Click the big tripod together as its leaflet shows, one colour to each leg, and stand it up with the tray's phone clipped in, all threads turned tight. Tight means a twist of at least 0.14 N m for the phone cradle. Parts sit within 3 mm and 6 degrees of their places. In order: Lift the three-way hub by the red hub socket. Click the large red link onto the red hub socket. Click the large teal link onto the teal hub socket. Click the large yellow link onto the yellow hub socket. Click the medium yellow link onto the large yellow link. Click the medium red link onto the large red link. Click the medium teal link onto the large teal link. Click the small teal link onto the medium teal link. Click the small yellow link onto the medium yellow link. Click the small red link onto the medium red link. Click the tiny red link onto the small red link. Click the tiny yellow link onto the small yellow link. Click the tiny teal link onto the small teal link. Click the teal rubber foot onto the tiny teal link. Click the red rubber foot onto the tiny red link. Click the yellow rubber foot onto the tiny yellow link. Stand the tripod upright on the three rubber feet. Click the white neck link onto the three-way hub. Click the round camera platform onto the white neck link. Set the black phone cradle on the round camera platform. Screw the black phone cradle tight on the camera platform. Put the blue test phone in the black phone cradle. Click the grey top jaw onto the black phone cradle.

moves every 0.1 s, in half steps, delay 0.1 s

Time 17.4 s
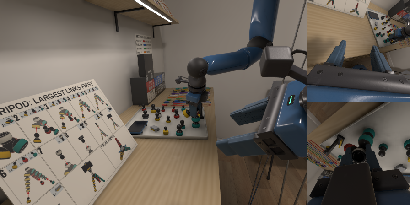C515 R542570451504588547444541428033e610505456 L531537327452550572559457568060e613505342

hold
R502502501
R499478502496502503500
R487448509497522516500
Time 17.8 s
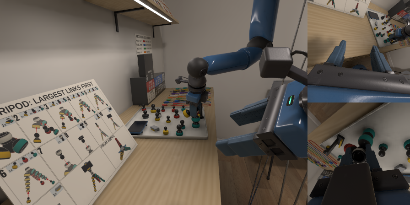C515 R542570451505589546444540428033e611506456 L530538327452550572559457568060e613505342

R478434514496546531500
R465450521493566546500
R452474525493580555500
R441488529490584557500
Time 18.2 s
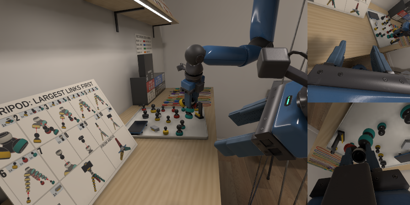C515 R537559454498591542417522449033e612506458 L530537327452550572559456568060e613505342

R435492533488584556500
R434492539484584555500
R432492543483584556500
R432488547481584557500
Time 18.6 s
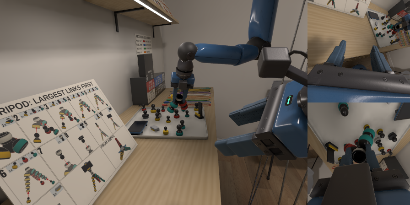C515 R523557461485591538403479511033e610506457 L530537327452550572559456568060e613505342

R434484552478582558500
R437484560475582557500
R439482566473582556500
R443482570472580557500
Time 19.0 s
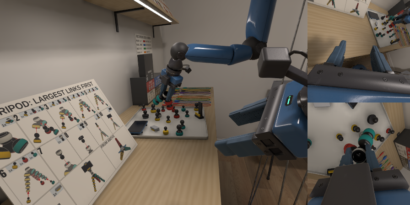C515 R508554473470588537446452569033e605505458 L530537327452550572559457568060e613505342

R448482575469578558500
R455484578467578558500
R463488580465576558500
R471494582462574559500
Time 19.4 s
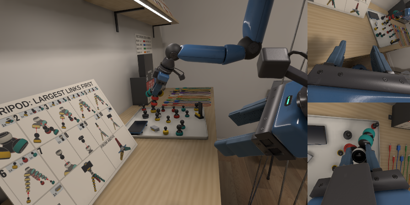C515 R496551490457581540517464592033e602505460 L530537327452550572559456568060e613505342

R477500582459572560500
R484514583458570562500
R489530577460564558500
R495538551473544542500
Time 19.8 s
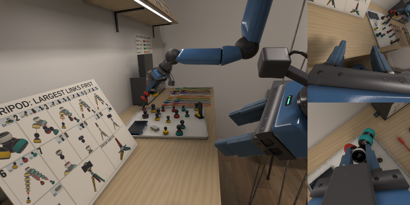C515 R491552508445571544571511570033e601504463 L530537327452550572559457568060e613505342

R498538526487522522500
R501524507494508508500
hold
hold
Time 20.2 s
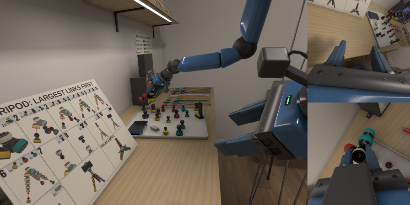C515 R490559516441565547579536550033e600504465 L530537327452550572559457568060e613505342

hold
R500516500
R499530497499498502500
R499534497
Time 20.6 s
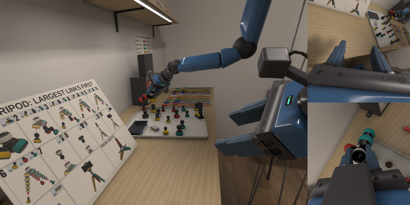C515 R490560516441566547579535550033e599504465 L530537327452550572559457568060e613505342

R500532500
R500530500
R501526498
R503520499
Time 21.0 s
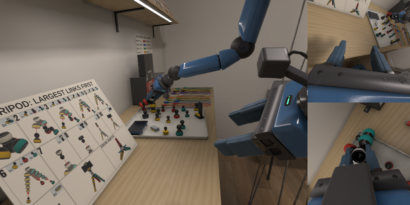C515 R490568516440565546578536550033e597504466 L530537327452550572559457568060e613505342

R505524498
R503524499
hold
hold
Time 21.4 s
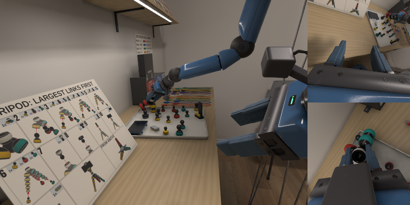C515 R490568516439564547578537551033e596503466 L531537326452550573559457568060e613505342

R503502499
R507478499
R527442500497506496500
R555416498497514496500
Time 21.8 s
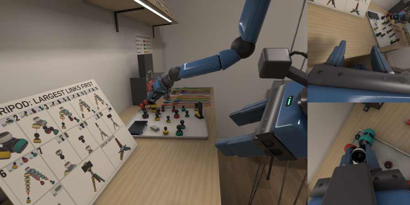C515 R490567515440565546578536551033e598504465 L530538327452550572558456568060e614505342

R587424496495522496500
R610444494496528494500
R621462495500532496500
R623472494501536498500
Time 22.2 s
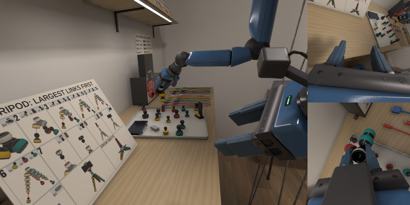C515 R508552514450569552586535537033e613506460 L530537327452550572559456568060e613505342

R626482493503538499500
R629490492504538502500
R628500489505538503500
R619512489507536504500
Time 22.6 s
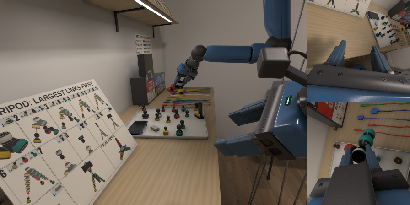C515 R535547513466569564593534512033e633504455 L530537327452550572559456568060e613505342

R584524492506526505500
R542532496503514504500
R514524498
hold
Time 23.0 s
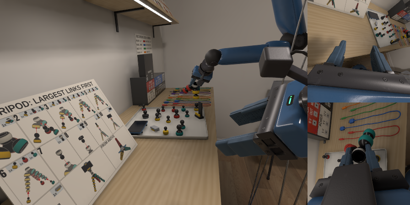C515 R554552511477565572593537495033e644502454 L531537327452550572559457568060e613505342

hold
hold
R503500499504500500500
R503504499506500501500
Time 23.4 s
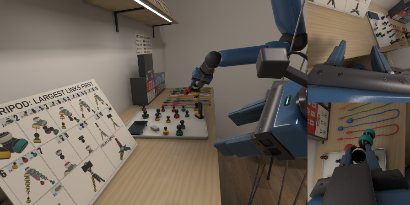C515 R554553511478566572593537495033e645502454 L530537327452550572559456568060e613505342

R500512500
R500520500502500501500
R500528500
R500530500
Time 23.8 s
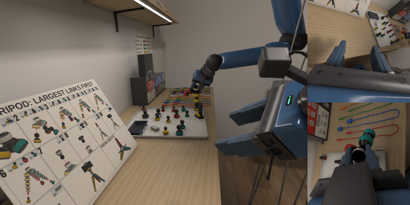C515 R554556511478563574593537496033e644502455 L530537327452550572559457568060e613505342

R502526501
R502522501
R500520500
R501522498
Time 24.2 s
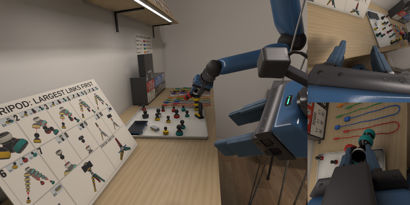C515 R554561511478563575593537496033e643502455 L530537327452550572559457568060e613505342

R500522500
hold
hold
hold
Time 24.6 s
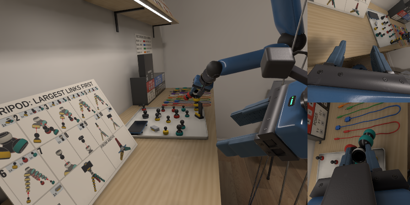C515 R554562511477561575592538497033e642502455 L531537326452550573559457568060e613505342

R502502501
R501480498495500496500
R486448484494492479500
R468428464494480462500
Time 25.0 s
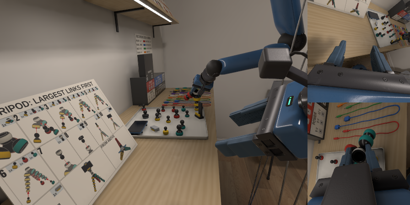C515 R554560510478563574593537496033e643502455 L530538327452550572559457568060e614505342

R449440449491466445500
R436462440487456431500
R430480439483448429500
R426494442477444433500
